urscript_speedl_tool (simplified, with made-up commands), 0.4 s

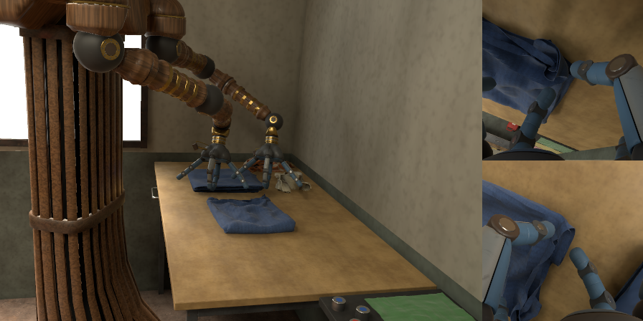R -84 607 1808, -9 91 -41, 18 42 89, 35, tips 0 -27 179, 146 0 158, 0 27 179, -146 0 157. L 148 606 1869, -8 91 -42, 18 43 89, 35, tips 0 27 179, 146 0 158, 0 -27 178, -146 0 158. Base. Camera 1484, 2 26 97, 100 -7 0

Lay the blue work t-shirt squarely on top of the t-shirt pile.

right: speedl(in_tool([-0.013, -0.017, -0.008, -0.15, -0.01, 0.00]), a=5)
right: rq_move(190)
right: set_thumb([0.000, -0.017, 0.000])
right: set_index([0.000, 0.000, 0.000])
right: set_middle([0.000, 0.018, -0.002])
right: set_ring([0.000, 0.000, 0.000])
left: speedl(in_tool([-0.005, -0.032, -0.010, -0.15, 0.01, -0.01]), a=5)
left: rq_move(190)
left: set_thumb([0.000, 0.019, 0.001])
left: set_index([0.000, 0.000, 0.000])
left: set_middle([0.000, -0.020, 0.000])
left: set_ring([0.000, 0.000, 0.000])
set_base([0.000, 0.000, 0.000])
